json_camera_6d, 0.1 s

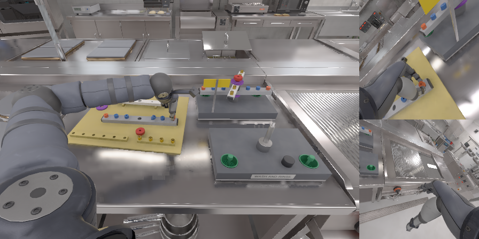R 516 113 97, 0 77 64, 66 -48 58, 96, tips 15 -12 123, 21 106 124, 4 106 125, -13 107 122, -28 104 102. L -27 -17 729, 0 77 64, -15 63 -76, 5, tips 15 -32 124, 16 -57 126, 7 -46 63, -10 -44 56, -22 -42 51. Base. Head 41 39. Camera 500, 0 -77 -64
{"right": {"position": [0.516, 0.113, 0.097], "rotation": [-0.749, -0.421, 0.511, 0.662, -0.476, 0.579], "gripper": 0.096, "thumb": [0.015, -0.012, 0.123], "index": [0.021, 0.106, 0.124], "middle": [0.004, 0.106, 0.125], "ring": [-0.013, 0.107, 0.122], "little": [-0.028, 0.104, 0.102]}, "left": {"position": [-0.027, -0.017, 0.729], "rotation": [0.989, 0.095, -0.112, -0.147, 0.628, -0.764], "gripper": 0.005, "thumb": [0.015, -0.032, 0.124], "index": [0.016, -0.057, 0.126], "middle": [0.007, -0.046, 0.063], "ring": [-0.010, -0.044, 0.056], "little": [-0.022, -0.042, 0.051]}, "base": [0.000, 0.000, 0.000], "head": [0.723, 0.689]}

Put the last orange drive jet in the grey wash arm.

{"right": {"position": [0.516, 0.113, 0.097], "rotation": [-0.750, -0.421, 0.511, 0.662, -0.477, 0.578], "gripper": 0.096, "thumb": [0.015, -0.012, 0.123], "index": [0.021, 0.106, 0.124], "middle": [0.004, 0.106, 0.125], "ring": [-0.013, 0.107, 0.122], "little": [-0.028, 0.104, 0.102]}, "left": {"position": [-0.028, -0.013, 0.732], "rotation": [0.989, 0.094, -0.112, -0.147, 0.628, -0.764], "gripper": 0.000, "thumb": [0.017, -0.044, 0.120], "index": [0.018, -0.044, 0.121], "middle": [0.007, -0.045, 0.063], "ring": [-0.010, -0.043, 0.056], "little": [-0.022, -0.042, 0.051]}, "base": [0.000, 0.000, 0.000], "head": [0.723, 0.689]}
